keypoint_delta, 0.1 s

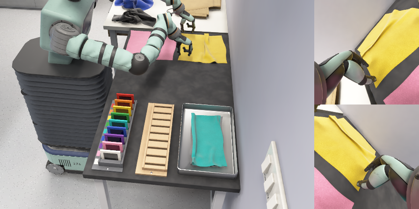R 131 943 1330, 0 100 1, 99 0 -13, 21, tips 12 16 105, 13 62 106, 6 36 62. L 161 944 1541, 0 100 0, -99 -1 13, 20, tips 13 -16 105, 13 -62 105, 5 -37 62. Base. Camera 973, 0 70 72, 100 0 0

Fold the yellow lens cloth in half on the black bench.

R501507503505501498497501500t500501500i500500500m500500500 L500507501496500499505500498t500500500i500499500m500500500 B500500500
